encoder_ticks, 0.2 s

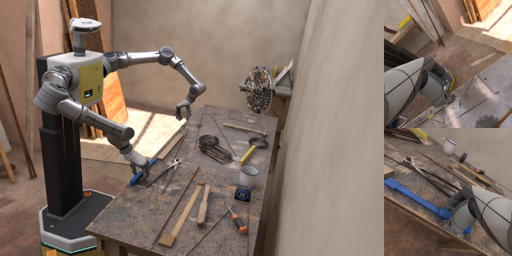R joints 77 74 -101 105 -126 34 -109, 590 -301 17, -5 11 -99, 100 3 -5, 18, tips 15 31 134, 25 66 135, 6 66 134, -11 65 131. L joints 81 69 -111 74 -64 83 9, 551 441 42, 17 -1 -99, 98 -4 17, 32, tips 15 -27 134, 25 -74 136, 7 -75 135, -11 -75 131. Torso joints 781. Base. Camera 1161 -1475 865, -25 88 -41, 95 31 9
2928,2892,898,3240,615,2430,811,18,15,31,134,25,66,135,6,66,134,-11,65,131,2972,2832,787,2886,1325,2996,2147,32,15,-27,134,25,-74,136,7,-75,135,-11,-75,131,781,0,0,2048

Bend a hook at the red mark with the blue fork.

2924,2895,905,3250,603,2444,831,3,11,67,119,23,46,127,6,56,131,-11,60,129,2972,2832,787,2886,1324,2996,2147,32,15,-27,134,25,-74,136,7,-74,135,-11,-75,131,781,0,0,2048
